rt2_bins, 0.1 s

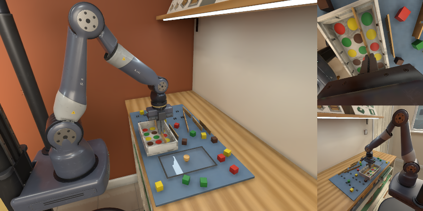R 426 66 60, 0 -4 -100, 100 -1 0, 3. Base. Camera 250 -600 509, 23 88 -42, 96 -27 -5

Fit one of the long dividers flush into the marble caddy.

0 128 127 126 128 128 128 254 128 128 128
